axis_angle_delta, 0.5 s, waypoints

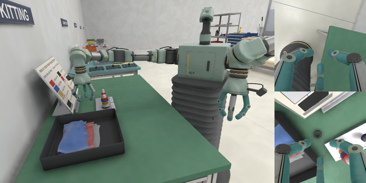R 588 -496 116, -1 0 -100, -97 23 0, 51, tips 0 -34 146, 28 17 146, -29 17 147. L 468 221 140, 17 0 -99, 99 0 17, 38, tips 0 27 146, 23 -13 146, -23 -13 146. Base. Camera 1137 245 481, -77 -53 -37, -55 83 -5

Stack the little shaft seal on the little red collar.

right position: 1.2 0.2 -10.1; rotation: 0.47 -0.67 0.58 0.4; gripper: 5.1; thumb: 0.0 0.0 0.0; index: 0.0 0.0 0.0; middle: -0.1 0.1 0.0
left position: 0.0 0.0 0.0; rotation: 0.42 -0.90 0.06 0.1; gripper: 3.7; thumb: 0.0 0.1 0.0; index: 0.0 0.0 0.0; middle: 0.0 0.0 0.0
base: 0.0 0.0 0.0
